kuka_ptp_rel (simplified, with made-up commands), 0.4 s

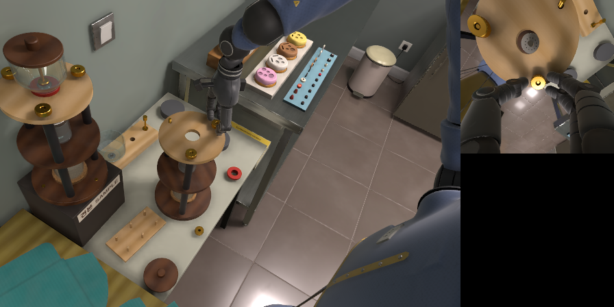R joints 145 14 -141 116 -39 35 -140, 671 -70 1097, 0 0 -100, 80 -60 0, 33, tips 0 -28 177, 15 27 178, -15 28 179. Torso joints 649. Camera 298 517 1816, 29 -56 -77, -75 -64 18

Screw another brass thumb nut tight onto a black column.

PTP_REL {A1 -1.33, A2 1.56, A3 2.33, A4 -0.09, A5 -3.23, A6 -0.46, A7 -15.26}
GRIP(33.0)
